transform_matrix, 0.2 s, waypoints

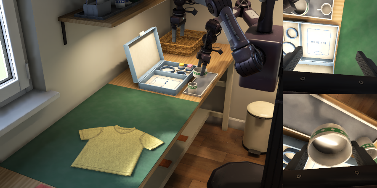R 410 -163 97, 18 10 -98, -50 87 0, 84. L 503 -18 347, 0 0 -100, 0 100 0, 110. Base. Camera -148 1720 954, 40 -79 -46, -90 -44 -2
right matrix: -0.849 -0.496 0.182 0.410 -0.485 0.868 0.105 -0.163 -0.210 0.001 -0.978 0.097; gripper: 0.084
left matrix: -1.000 0.000 -0.001 0.503 0.000 1.000 0.002 -0.018 0.001 0.002 -1.000 0.347; gripper: 0.110
base: 0.000 0.000 0.000

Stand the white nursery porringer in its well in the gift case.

right matrix: -0.849 -0.496 0.181 0.468 -0.485 0.868 0.105 -0.190 -0.209 0.002 -0.978 0.117; gripper: 0.080
left matrix: -1.000 0.000 -0.001 0.503 0.000 1.000 0.001 -0.018 0.001 0.001 -1.000 0.346
